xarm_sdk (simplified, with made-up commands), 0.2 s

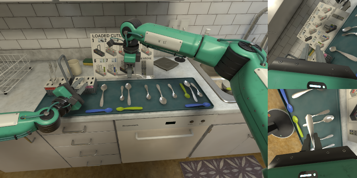R 656 -12 1092, 1 6 -100, 100 -10 1, 12. L 602 206 1088, 94 -33 3, -12 -42 -90, 22. Base. Head -3 41. Camera 140 -3 1445, 75 -4 -66, -6 -100 0
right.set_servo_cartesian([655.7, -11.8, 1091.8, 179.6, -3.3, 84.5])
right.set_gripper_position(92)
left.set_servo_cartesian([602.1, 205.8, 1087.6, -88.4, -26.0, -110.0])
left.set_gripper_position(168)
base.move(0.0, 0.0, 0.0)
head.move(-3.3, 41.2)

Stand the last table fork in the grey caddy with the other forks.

right.set_servo_cartesian([653.7, 43.6, 1096.8, 179.4, -4.3, 66.5])
right.set_gripper_position(47)
left.set_servo_cartesian([589.9, 159.8, 1094.5, -88.6, -13.5, -115.0])
left.set_gripper_position(199)
base.move(-0.1, 0.1, 0.0)
